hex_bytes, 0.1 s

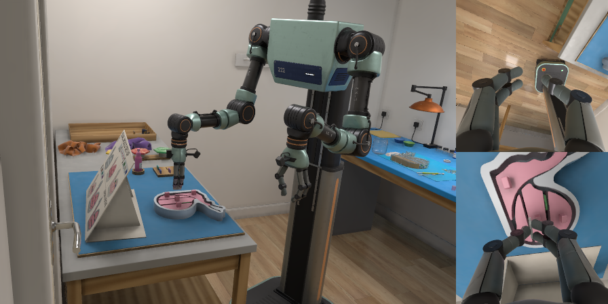R -153 579 1470, 1 100 -2, 23 -3 -97, 0, tips 0 -10 145, 12 6 147, -12 8 147. L 224 455 1134, 0 100 0, -67 0 74, 30, tips 0 24 146, 12 -23 147, -12 -23 147. Base. Camera 691, 2 29 96, 100 -8 0

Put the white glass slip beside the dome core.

7DF8A484E808817764FFF8008008008008008008008008008017FB802800800800C3E800800800800800800800800800800800800
